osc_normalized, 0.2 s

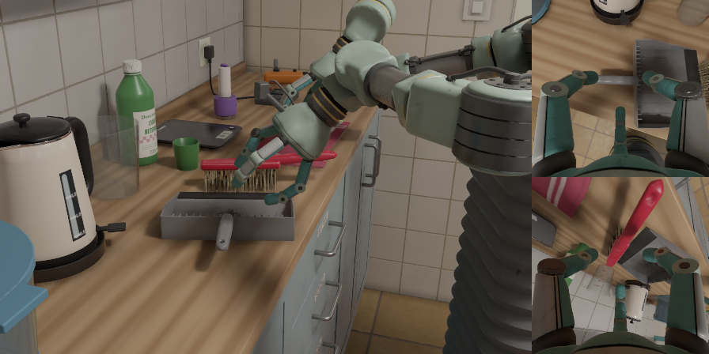R 549 -130 1024, 53 -1 -85, 1 100 0, 72, tips 0 -44 147, 38 22 146, -38 22 146. L 638 149 1011, 69 1 -72, 37 -86 35, 71, tips 0 44 146, 38 -22 146, -38 -22 146. Camera 603 999 1369, 1 -92 -38, -100 -2 0

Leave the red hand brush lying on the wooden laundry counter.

done
